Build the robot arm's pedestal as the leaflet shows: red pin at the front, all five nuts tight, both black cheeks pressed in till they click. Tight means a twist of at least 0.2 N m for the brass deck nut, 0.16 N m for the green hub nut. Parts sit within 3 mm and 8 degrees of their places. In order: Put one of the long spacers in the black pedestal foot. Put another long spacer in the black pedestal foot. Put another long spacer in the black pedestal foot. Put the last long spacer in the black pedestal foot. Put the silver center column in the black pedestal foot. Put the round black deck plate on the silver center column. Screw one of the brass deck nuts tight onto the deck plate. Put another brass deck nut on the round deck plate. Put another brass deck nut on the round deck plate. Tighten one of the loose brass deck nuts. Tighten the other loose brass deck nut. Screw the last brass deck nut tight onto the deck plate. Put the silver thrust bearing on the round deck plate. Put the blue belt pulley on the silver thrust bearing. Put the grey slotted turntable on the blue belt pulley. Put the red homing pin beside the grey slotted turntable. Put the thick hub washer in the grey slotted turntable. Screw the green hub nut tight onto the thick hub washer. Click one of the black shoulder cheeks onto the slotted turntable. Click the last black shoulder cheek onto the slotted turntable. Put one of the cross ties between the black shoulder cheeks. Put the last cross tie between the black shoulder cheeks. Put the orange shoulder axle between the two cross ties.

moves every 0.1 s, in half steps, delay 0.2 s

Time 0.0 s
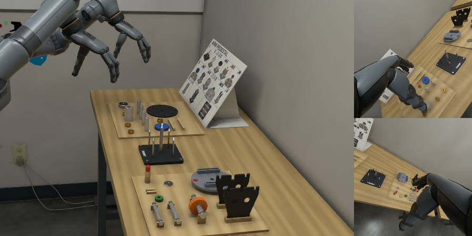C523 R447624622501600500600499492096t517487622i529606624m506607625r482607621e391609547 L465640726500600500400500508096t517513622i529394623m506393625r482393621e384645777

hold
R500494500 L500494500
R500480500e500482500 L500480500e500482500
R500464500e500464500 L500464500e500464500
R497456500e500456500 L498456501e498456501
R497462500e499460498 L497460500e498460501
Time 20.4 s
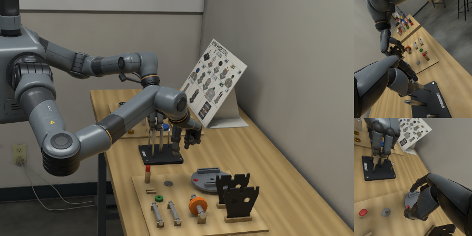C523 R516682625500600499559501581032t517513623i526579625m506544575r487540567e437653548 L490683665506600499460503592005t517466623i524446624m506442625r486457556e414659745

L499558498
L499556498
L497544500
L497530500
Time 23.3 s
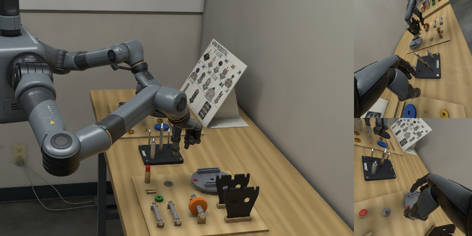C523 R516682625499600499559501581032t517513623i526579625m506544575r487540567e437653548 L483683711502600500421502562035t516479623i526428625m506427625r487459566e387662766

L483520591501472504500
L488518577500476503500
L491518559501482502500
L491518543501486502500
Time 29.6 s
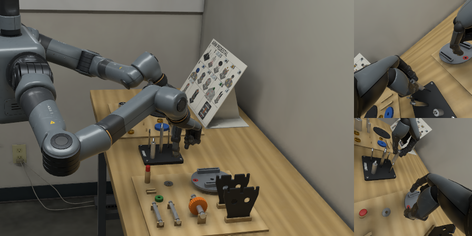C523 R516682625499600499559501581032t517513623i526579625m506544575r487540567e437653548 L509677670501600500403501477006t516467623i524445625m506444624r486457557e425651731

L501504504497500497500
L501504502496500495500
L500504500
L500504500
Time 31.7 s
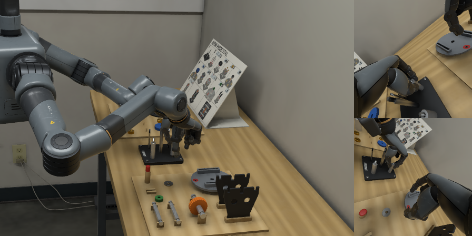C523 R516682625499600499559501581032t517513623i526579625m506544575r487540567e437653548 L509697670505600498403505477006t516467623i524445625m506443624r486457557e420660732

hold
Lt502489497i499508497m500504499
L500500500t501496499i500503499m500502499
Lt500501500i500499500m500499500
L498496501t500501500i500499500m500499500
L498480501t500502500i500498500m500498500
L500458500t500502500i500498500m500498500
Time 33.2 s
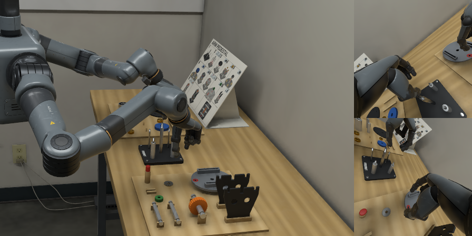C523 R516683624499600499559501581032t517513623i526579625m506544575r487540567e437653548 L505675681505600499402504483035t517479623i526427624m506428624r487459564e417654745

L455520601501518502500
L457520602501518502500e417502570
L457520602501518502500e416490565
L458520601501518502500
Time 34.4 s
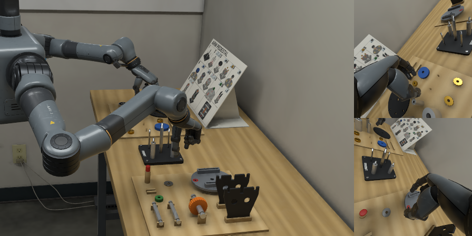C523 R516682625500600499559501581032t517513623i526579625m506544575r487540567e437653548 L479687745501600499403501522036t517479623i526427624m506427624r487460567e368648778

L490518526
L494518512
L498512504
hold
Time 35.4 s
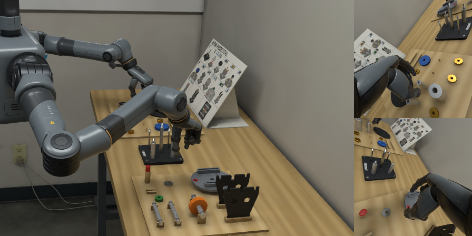C523 R516682625500600499559501581032t517513623i526579625m506544575r487540567e437653548 L475692753500600500404500527036t517479623i526427624m506427624r487460567e364648779

L500530497t500497500i500504500m500505500
L500518500t500497500i500504500
L500506500i500504500m500505500
Lt500497500i500504500m500505500
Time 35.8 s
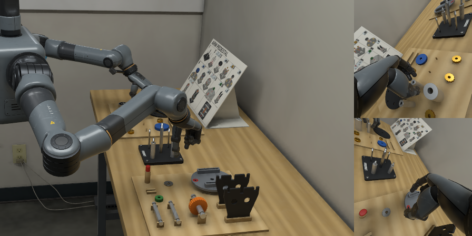C523 R516682625500600499559501581032t517513623i526579625m506544575r487540567e437653548 L476699752500600499404500529025t517474623i525432624m506434624r487460567e365651778

Lt500497500i500504500m500505500
Lt500497500i500504500m500505500
Lt500496500i500504500m500505500
Lt500496500i500504500m500505500
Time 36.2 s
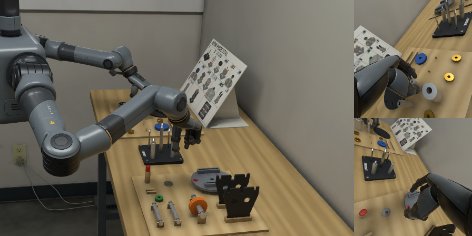C523 R516682625500600499559501581032t517513623i526579625m506544575r487540567e437653548 L476699752500600499404500529016t517471623i525437624m506440624r487460567e365651778

Li500505500m500505500
Lt499501500i500505500m500499500
Li500505500m500499500
Lt500496499i500501499m500503499
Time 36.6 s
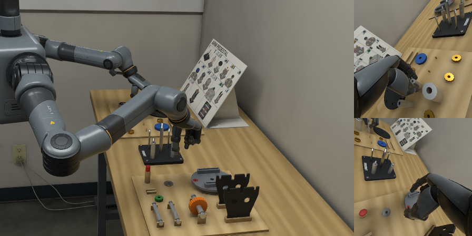C523 R516682625500600499559501581032t517513623i526579625m506544575r487540567e437653548 L476699752500600499404500529009t517468624i524442625m506444625r487460567e365651778

Lt501488497i500502499m500506498r500500498
Li500501499r500500497
Lt501489497i500503499m500505498
L500498500t501489497i500505498m500506497r500500497
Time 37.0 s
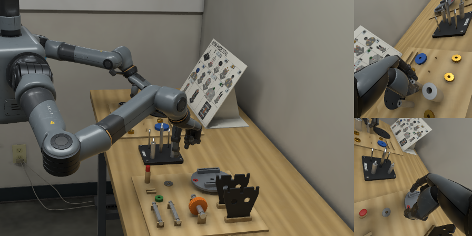C523 R516682625500600499559501581032t517513623i526579625m506544575r487540567e437653548 L476699752500600499404500529007t517467623i524443625m506444625r487460566e365651778

L500484500r500500497
L500466500m500507497
L500454497r500500497
L502452493
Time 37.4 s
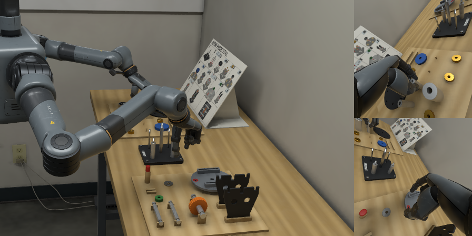C523 R516682625499600499559501581032t517513623i526579625m506544575r487540567e437653548 L476697752500600499404500529006t517467623i524443624m506445625r487460562e365649778

L509466482r500500497
L516482469501500502500r500499497
L524486450
L530484435e545508492
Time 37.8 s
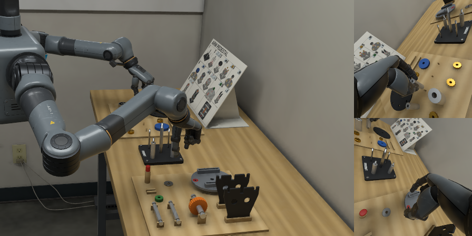C523 R516682625500600499559501581032t517513623i526579625m506544575r487540567e437653548 L477689749500600500404500528006t517467623i524443624m506445625r487460559e368648778

L537480421t501488496i500505498r500499499e557508487
L541478410
L544476405m500507496r500499499
L544476405i500506498
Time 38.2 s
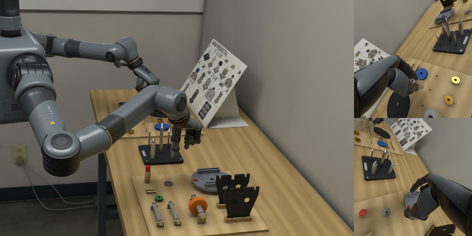C523 R516682625500600499559501581032t517513623i526579625m506544575r487540567e437653548 L483685734499600500404499529006t517466623i524443624m506445625r487458557e380650775

L544476405500500497500
L542476406
L542478406
L541478408500500500500t502487496
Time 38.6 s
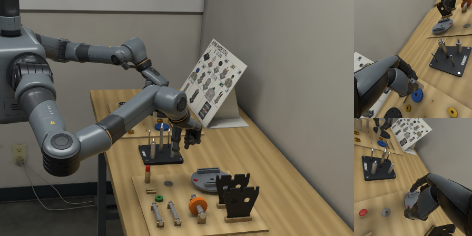C523 R516682625500600499559501581032t517513623i526579625m506544575r487540567e437653548 L493680713500600500404499528006t517466623i524443624m506445624r486458556e397652767

L536478417t502486496i499507498m500508497
L531482431
L524490447m500508496
L517500463
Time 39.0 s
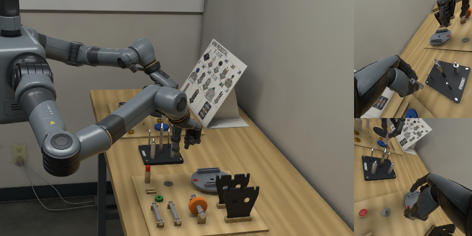C523 R516682624499600499559501581032t517513623i526579625m506544575r487540567e437653548 L501676694499600501404499529006t518466623i524443624m506445625r486457556e411650756

L509508480
L502512490
L500510497
hold
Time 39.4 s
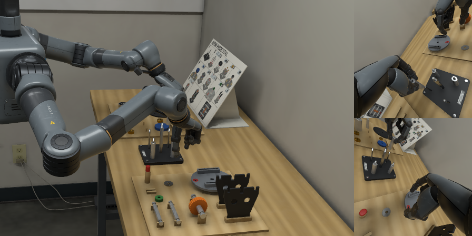C523 R516682625500600499559501581032t517513623i526579625m506544575r487540567e437653548 L504676687500600501404499529005t518466623i524443625m506445624r486457556e414650752

hold
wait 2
L500502503499500498500
L500506503497500497500
L501508502496500495500
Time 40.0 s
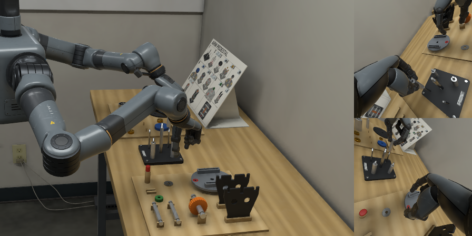C523 R516682625499600499559501581032t517513623i526579625m506544575r487540567e437653548 L504677687500600501404500528005t518466623i524443625m506445624r486457556e414651752

L501508502t500486495
L501510502499500498500
L500510500
L499508498
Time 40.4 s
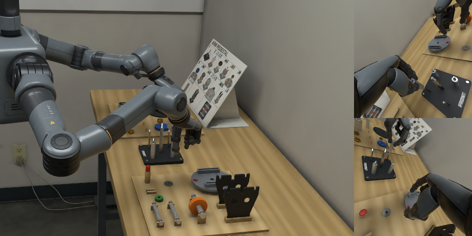C523 R516682625499600499559501581032t517513623i526579625m506544575r487540567e437653548 L504679688502600499404502528005t518466623i524443625m506445624r486457556e412652753

L500504500
L500502500
hold
hold
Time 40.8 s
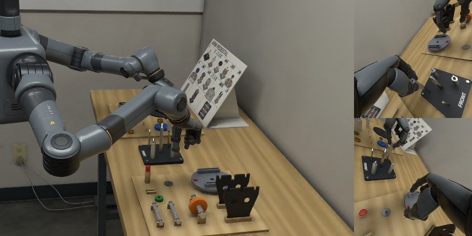C523 R516682625500600499559501581032t517513623i526579625m506544575r487540567e437653548 L504680688502600498404503528005t517466623i524443625m506445625r486457556e412653753

hold
L500508500
L498520501e497502503
L498538501
L500552500
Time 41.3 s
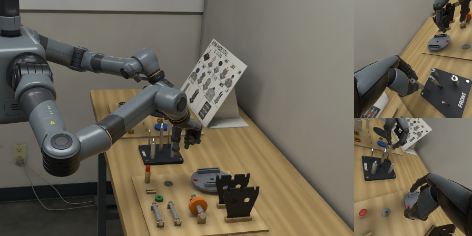C523 R516682625500600499559501581032t517513623i526579625m506544575r487540567e437653548 L504683687502600498404503528005t517466623i524443625m506445625r486457556e412654753

L499560498
L499558498
L500544500
L500528500
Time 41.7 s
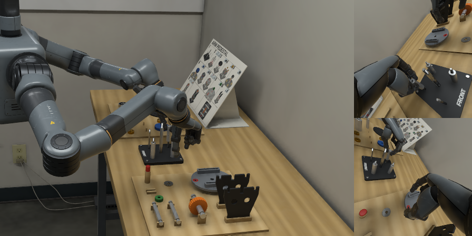C523 R516682625499600499559501581032t517513623i526579625m506544575r487540567e437653548 L504695687502600498404503528005t517466623i524443625m506445625r486457556e409659752

L497514500
hold
hold
L500500500
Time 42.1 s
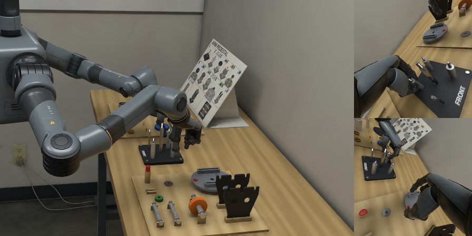C523 R516682625500600499559501581032t517513623i526579625m506544575r487540567e437653548 L504698688502600498404503528005t517466623i524443625m506445625r486457556e409660751

Lt500490497i500506498m500506497
Lt500497499i500502499m500502499
L500498500t500501500i500499500m500499500
Lt500501500i500498500m500499500
L500494500t500502500i500498500m500498500
L500480500t500502500i500498500m500498500
L498460501t500506500i501493500m500493500r500501502
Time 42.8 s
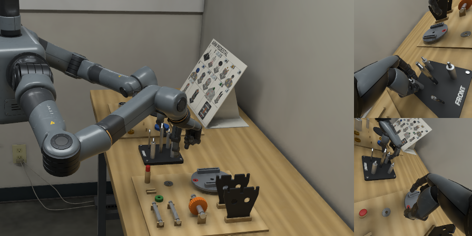C523 R516682625499600499559501581032t517513623i526579625m506544575r487540567e437653548 L504698688502600498404503528009t517468623i525441625m506443625r486457556e409660751

L498430504498500501500t500511500i501488500m500486499r500501505
L496410508i501488500m500486500r500502508
L492410522t500506500m500491500r500502506e505458522
L485430538501498502500r500501505e493464529
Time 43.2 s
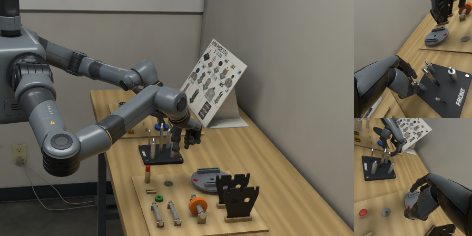C523 R516682625499600499559501581032t517513623i526579625m506544575r487540567e437653548 L504687688502600498404503528026t517475623i525433625m506434624r487459559e411655753

L477464557r500500503e473480537
L470494571500498500500
L464512586501498502500
L459518595501496502500r500500501
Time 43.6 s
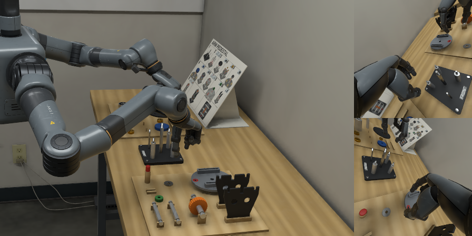C523 R516682624499600499559501581032t517513623i526579625m506544575r487540567e437653548 L500675697502600498404502527035t517479623i526427625m506428625r487460566e405651761

L459520598
L457520599500496503500
L459520598
L459520598501496502500
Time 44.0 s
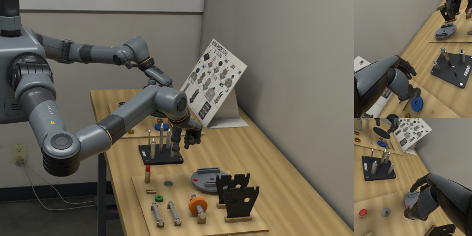C523 R516682625499600499559501581032t517513623i526579625m506544575r487540567e437653548 L492679718502600499403502525035t517479623i526427625m506428625r487460567e389651771

L457520599
L457520599501498502500
L457520599500496503500e435476519
L459518595500496503500e443472515
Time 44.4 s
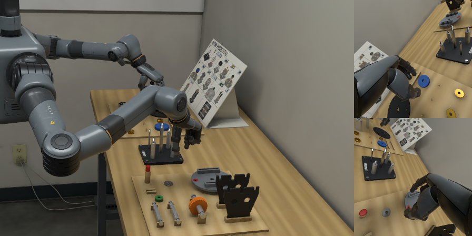C523 R516682625499600499559501581032t517513623i526579625m506544575r487540567e437653548 L483683740501600499403501523035t517479623i526427625m506428625r487460567e373649777

L464516586501496502500e452476511
L468516575
L475516559501498502500
L483516542
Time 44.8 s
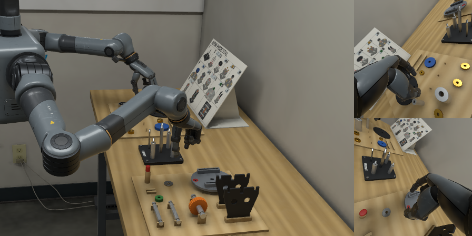C523 R516682625499600499559501581032t517513623i526579625m506544575r487540567e437653548 L475687759500600499402500520035t517479623i526427625m506428625r487460567e362644780

L490518523
L495518509
L498512501
L500504500
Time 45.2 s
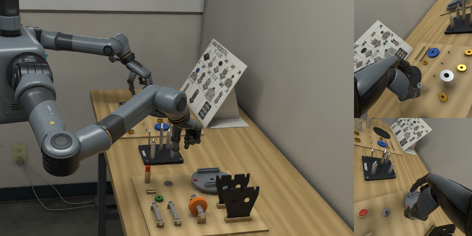C523 R516682625500600499559501581032t517513623i526579625m506544575r487540567e437653548 L472690767500600499402500520035t517479623i526427625m506428625r487460567e359644780

hold
hold
hold
L499514496t500496500i500505500m500505500
L499530493
